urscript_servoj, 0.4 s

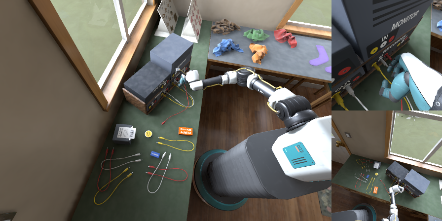R joints -12 67 83 36 -68 128, 352 -697 105, 41 3 -91, -40 -89 -21, 11, tips 18 28 106, 18 66 108, 6 44 74, -10 40 66, -21 40 59. Torso joints 366. Base. Camera 638 12 1054, -13 -46 -88, -98 21 3
servoj([-0.2121, 1.1697, 1.4573, 0.6211, -1.1915, 2.2353])
rq_move(225)
set_thumb([0.018, 0.028, 0.106])
set_index([0.018, 0.066, 0.108])
set_middle([0.006, 0.044, 0.074])
set_ring([-0.010, 0.040, 0.066])
set_little([-0.021, 0.040, 0.059])
set_torso([0.366])
set_base([0.000, 0.000, 0.0000])

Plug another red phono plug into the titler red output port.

servoj([-0.2935, 1.1486, 1.6212, 0.5042, -1.0215, 2.1813])
set_thumb([0.017, 0.028, 0.107])
set_index([0.018, 0.065, 0.108])
set_base([0.000, 0.000, -0.0001])
